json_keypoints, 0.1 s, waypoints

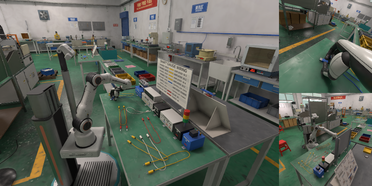R 223 505 819, -31 -8 -95, -58 80 12, 0, tips 24 51 153, 26 81 155, 9 61 96, -14 57 86, -30 57 77. Base. Camera 469 -904 1554, 4 91 -42, 100 -4 0
{"arm": {"points": [260.1, 514.9, 932.9, 229.1, 497.2, 817.9, 217.5, 513.3, 820.3], "thumb": [24.1, 50.6, 153.5], "index": [25.9, 80.9, 155.5], "middle": [8.9, 61.3, 96.1], "ring": [-13.7, 57.3, 86.1], "little": [-29.8, 57.5, 77.3]}, "base": [0.0, 0.0, 0.000]}

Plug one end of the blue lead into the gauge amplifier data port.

{"arm": {"points": [260.4, 515.0, 932.1, 229.4, 497.3, 817.1, 217.7, 513.3, 819.5], "thumb": [26.1, 59.6, 149.5], "index": [27.9, 71.9, 151.5], "middle": [8.9, 61.3, 92.9], "ring": [-13.7, 58.3, 82.1], "little": [-29.8, 58.5, 74.3]}}
